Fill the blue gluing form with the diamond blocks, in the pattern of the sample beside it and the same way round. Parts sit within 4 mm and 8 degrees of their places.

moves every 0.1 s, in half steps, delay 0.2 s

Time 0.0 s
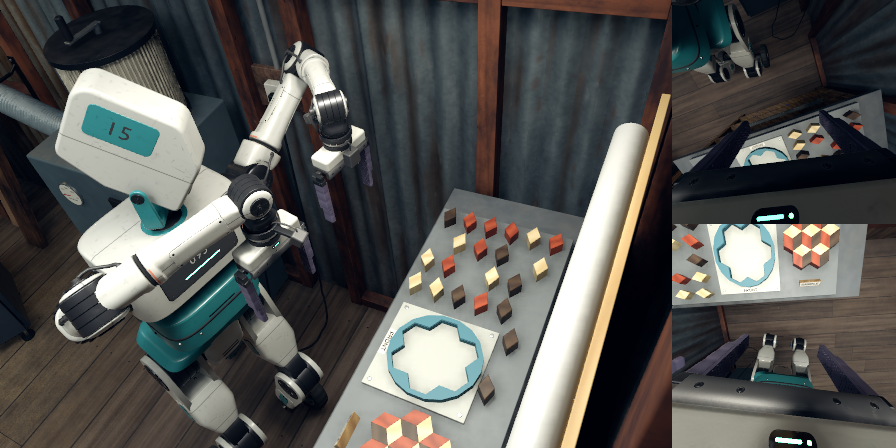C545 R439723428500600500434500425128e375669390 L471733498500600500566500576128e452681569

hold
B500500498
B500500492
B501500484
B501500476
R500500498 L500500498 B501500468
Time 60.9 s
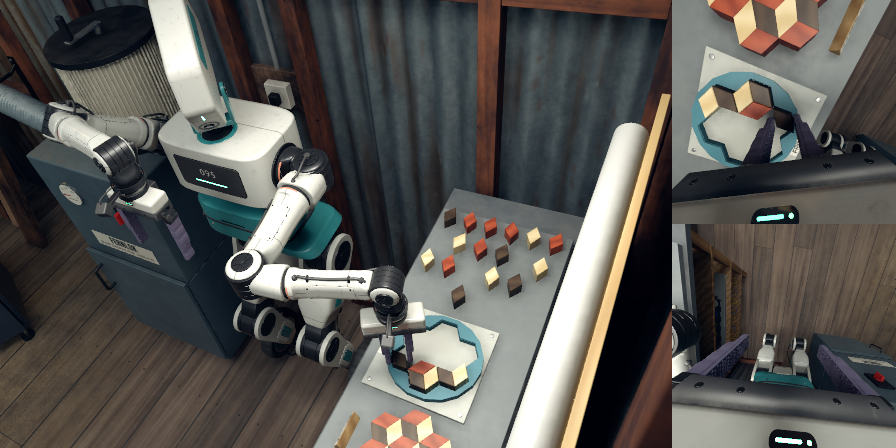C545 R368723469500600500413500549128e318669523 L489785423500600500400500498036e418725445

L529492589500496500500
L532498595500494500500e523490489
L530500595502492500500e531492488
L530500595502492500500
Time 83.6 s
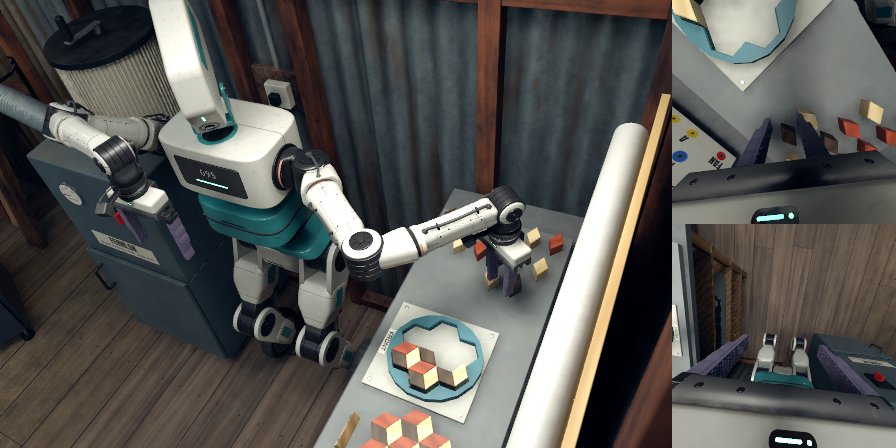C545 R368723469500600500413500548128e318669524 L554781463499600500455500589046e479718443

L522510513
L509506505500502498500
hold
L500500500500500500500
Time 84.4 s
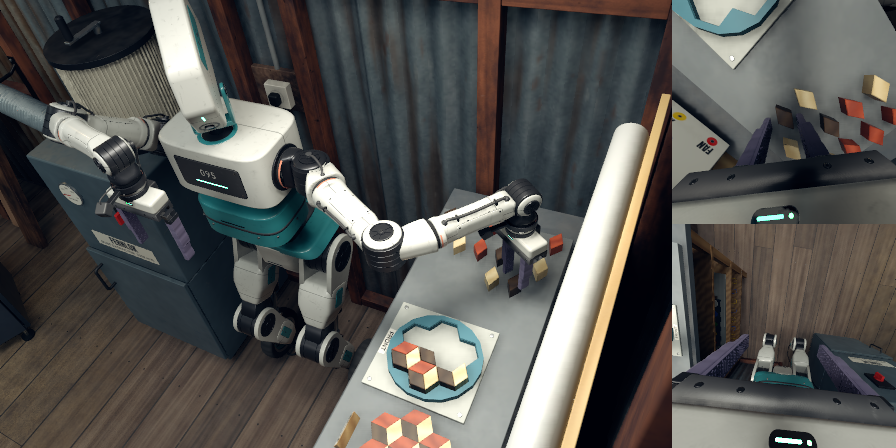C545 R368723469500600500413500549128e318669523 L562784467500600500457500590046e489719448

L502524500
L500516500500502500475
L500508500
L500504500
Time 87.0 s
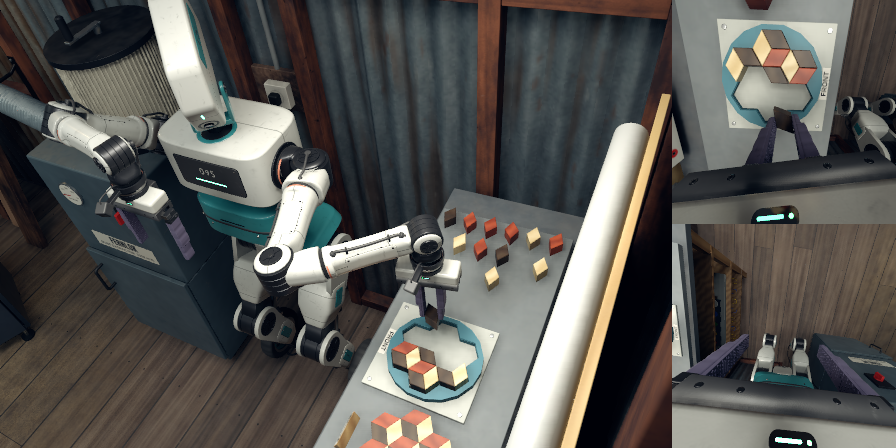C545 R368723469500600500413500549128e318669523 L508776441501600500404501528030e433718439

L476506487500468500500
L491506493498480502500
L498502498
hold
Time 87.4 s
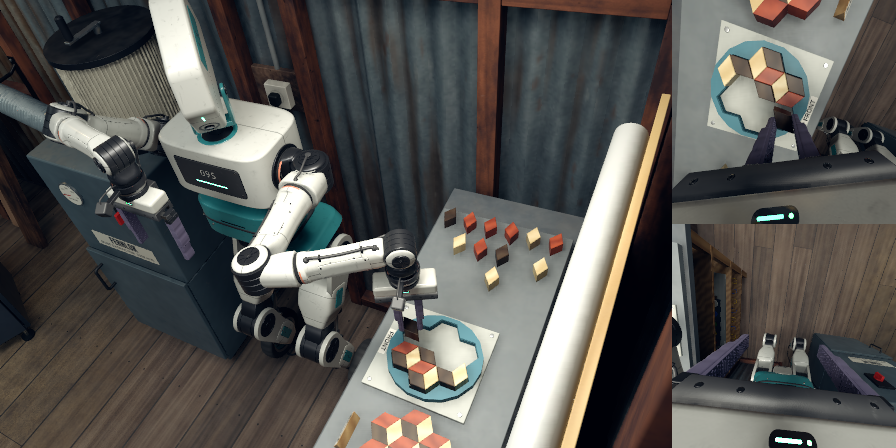C545 R368723469500600500413500548128e318669524 L497777436501600501400501501030e423720442

hold
hold
L500510500
L500522500
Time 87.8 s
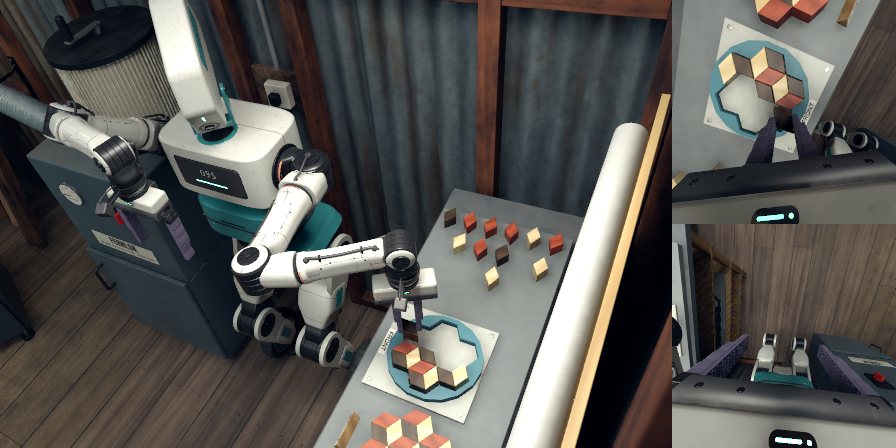C545 R368723469500600500413500549128e318669524 L497777436500600500400500498030e423720442

L500526500
L498526498
L498522498
L500518498
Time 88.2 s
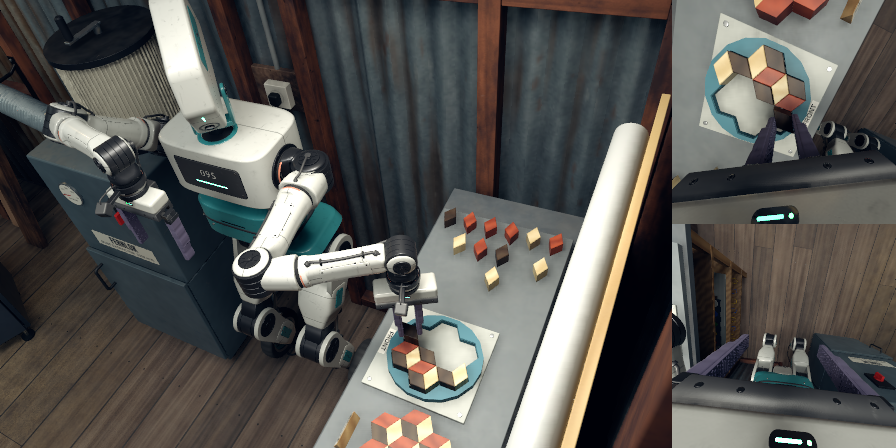C545 R368723469500600500413500548128e318669524 L497781436500600500400500499030e423722442

L500512500
L500506500500500500510
L500502500500500500506
hold
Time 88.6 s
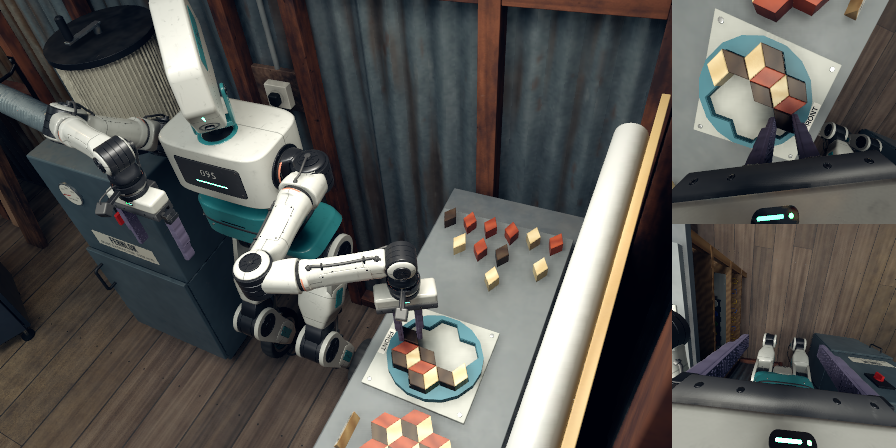C545 R368723469500600500413500549128e318669524 L496785436500600500400500498030e422724442

hold
hold
hold
hold
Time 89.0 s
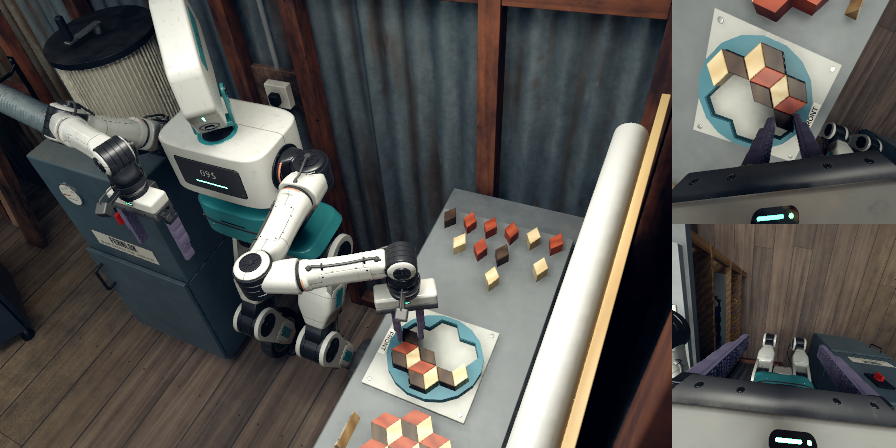C545 R368723469500600500413500549128e318669524 L497785436500600500400500498036e422724442

hold
L507488509500498500510
L517478520
L533480542500498500500
L548488563500498500500
L560494575500498500500
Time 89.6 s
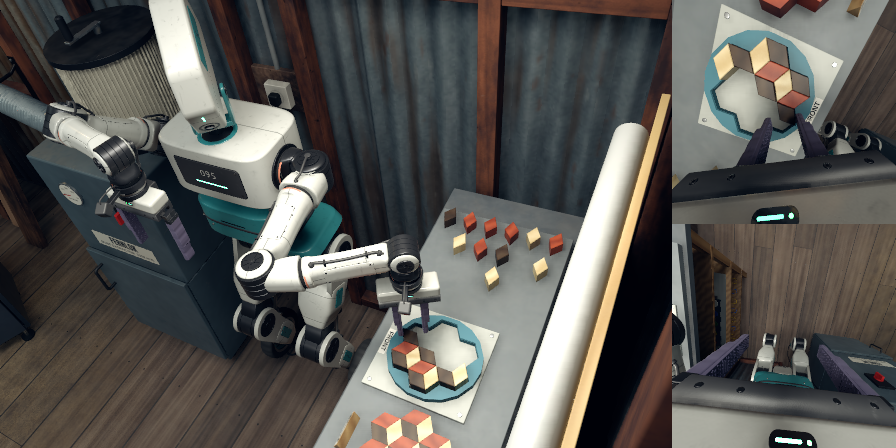C545 R368723469500600500413500549128e318669523 L499782439500600500400500498046e424723442

L564498579502496500500
L565500583
L565500583500498498500
L567500582500496498500
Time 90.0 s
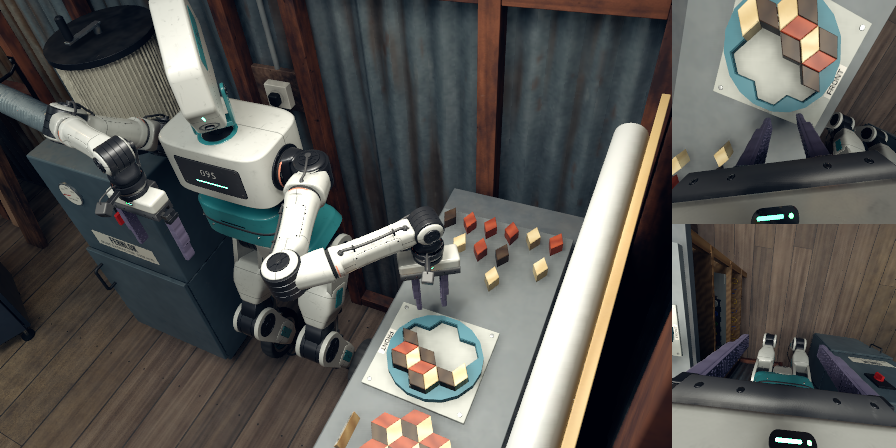C545 R368723469500600500413500549128e318669524 L514781458499600500400499495046e443721438

L567500582
L565500583502498500500
L565500583502496500500
L565500583
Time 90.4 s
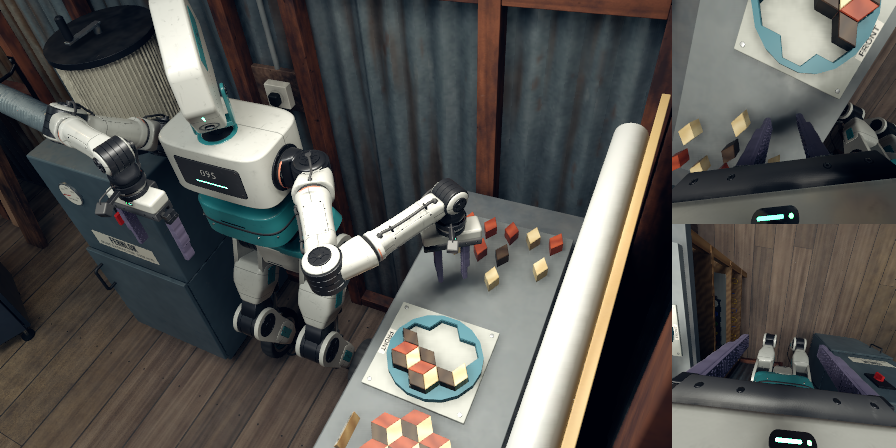C545 R368723469500600500413500549128e318669524 L527781474500600500400500493046e459720438

L564500581500498498500
L557504571500496498500
L545508557
L529512537
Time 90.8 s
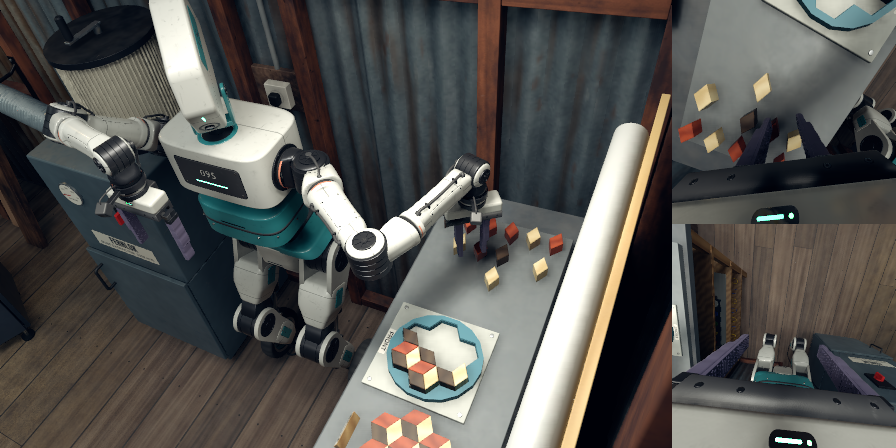C545 R368723469500600500413500548128e318669524 L543781494500600500400500490046e486719446

L517512520502498498500
hold
hold
L500500500500500500500
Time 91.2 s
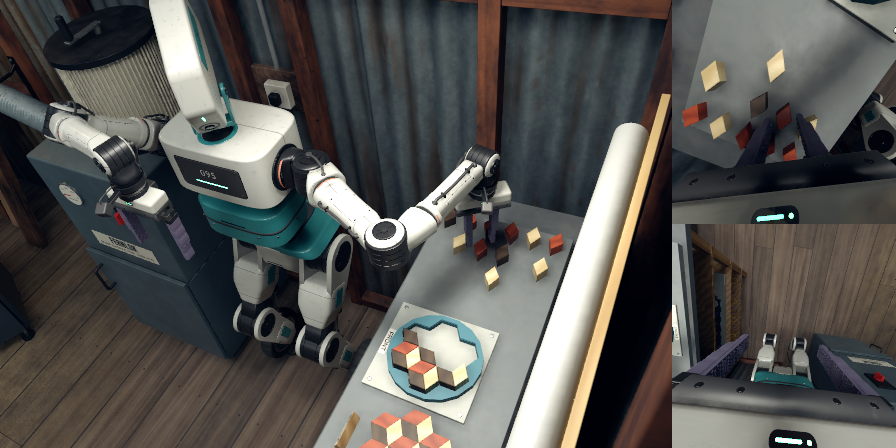C545 R368723469500600500413500549128e318669524 L547783499500600500401500489046e491719449

hold
hold
hold
L500514500
L500526500500502500500
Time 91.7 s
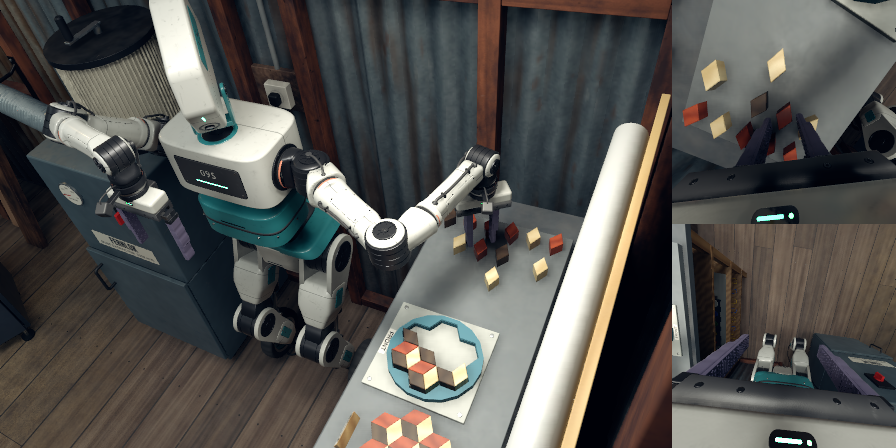C545 R368723469500600500413500549128e318669524 L547784499500600500401500489046e491719449

L500524500
L500516500500500500475
L500508500
L500504500
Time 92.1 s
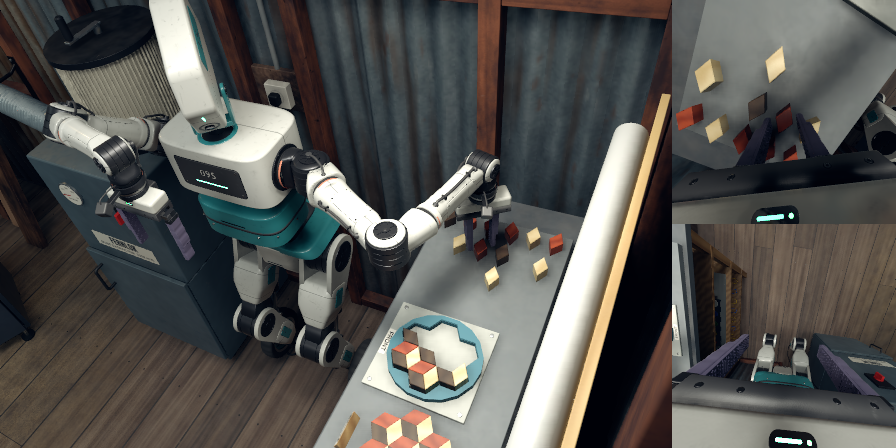C545 R368723469500600500413500548128e318669524 L547788499500600500401500490046e491719449

hold
hold
hold
hold
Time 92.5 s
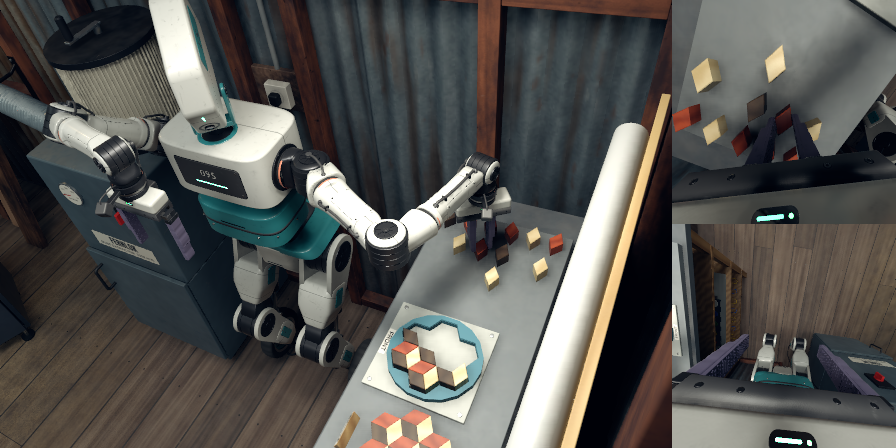C545 R368723469500600500413500548128e318669524 L547789499500600500401500489030e491720449

hold
L500484500
L500468496
L494450485500506500500
L488442465500514500500
L476454436500526500500
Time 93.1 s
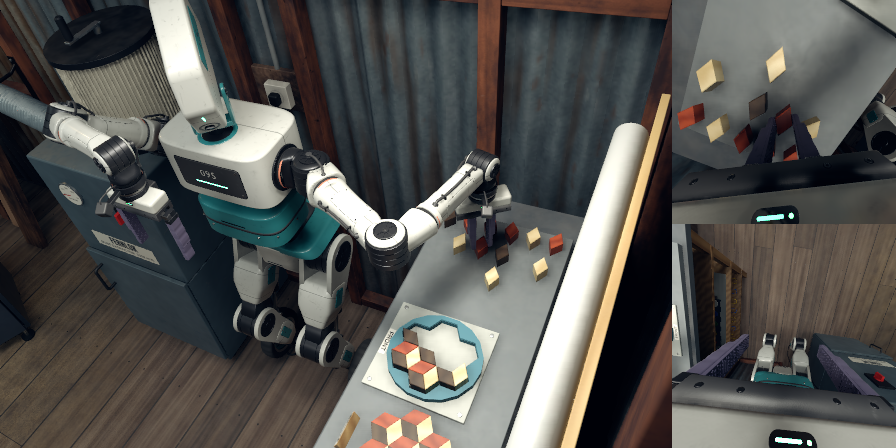C545 R368723469500600500413500549128e318669524 L547785499500600500401500489030e491719449

L467474411500534502500
L463490398500536502500
L463498396500538500500
L463500396498538500500
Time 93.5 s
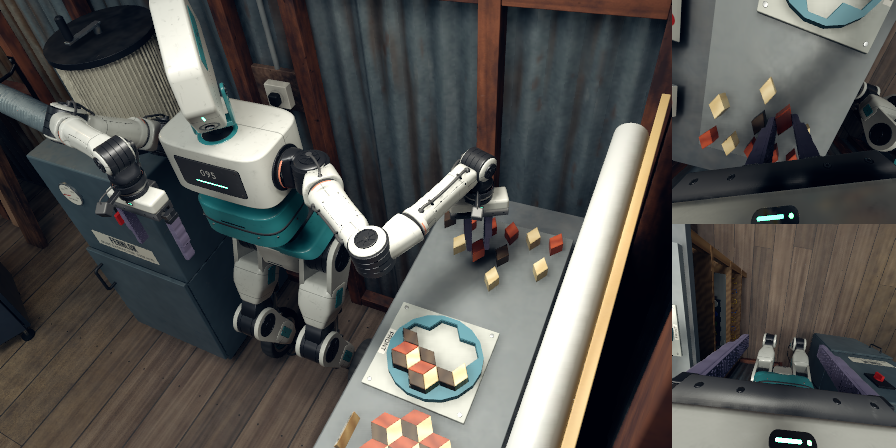C545 R368723469500600500413500549128e318669524 L541775483500600501401500511030e476718442

L463500396498538500500
L463500398498538500500
L463500398500536500500
L463500396500536502500
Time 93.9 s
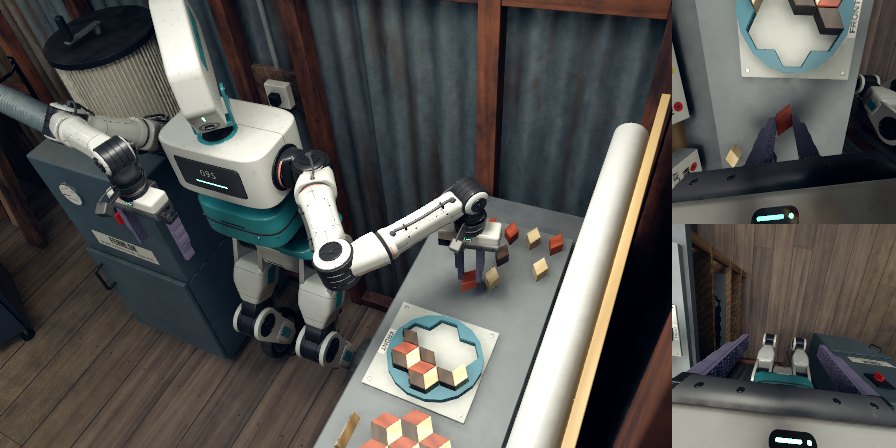C545 R368723469500600500413500549128e318669524 L533775460501600500408500540030e459719438

L463500396498538502500
L463502398498538500500
L463502400498538500500
L469502411498538500500
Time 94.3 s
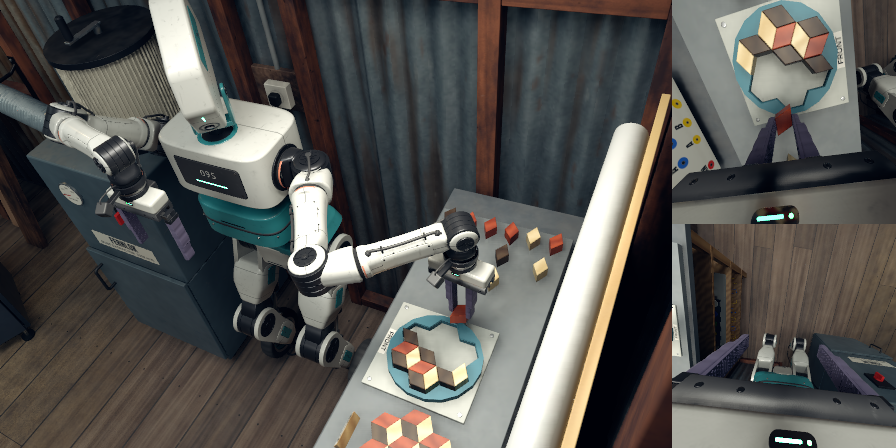C545 R368723469500600500413500548128e318669524 L526775440500600501421499561030e451719437

L475504429498536500500
L484506454498526500500
L491506475498518500500
L495504489
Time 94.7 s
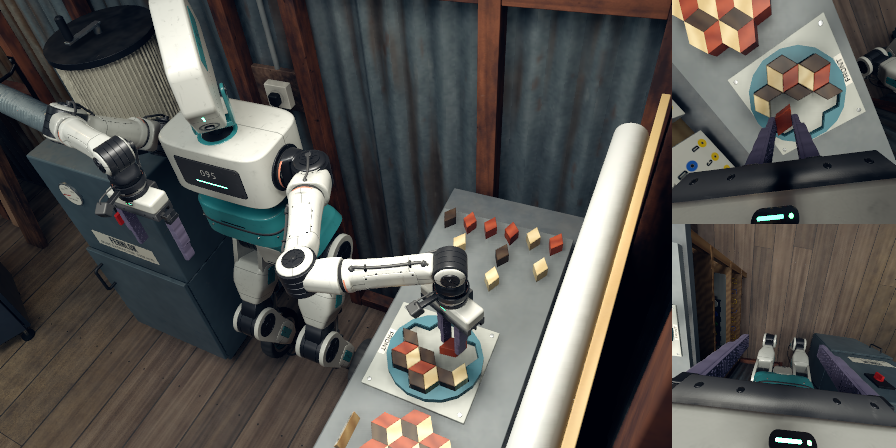C545 R368723469500600500413500548128e318669524 L518776420500600501442500581030e446719437

L498502496500502500500
L500500500
hold
hold
